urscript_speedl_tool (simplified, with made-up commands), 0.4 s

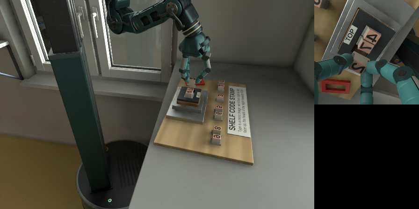R 111 349 664, -7 100 2, -96 -7 28, 14, tips 0 -31 153, 7 4 151, -7 4 151. Base. Camera 463, 0 57 82, 100 1 0

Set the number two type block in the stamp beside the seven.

speedl(in_tool([0.000, 0.002, 0.022, 0.00, 0.05, -0.01]), a=5)
rq_move(255)
set_thumb([0.000, 0.026, -0.009])
set_index([-0.021, -0.009, -0.014])
set_middle([0.020, -0.011, -0.014])
set_base([0.000, 0.000, 0.000])
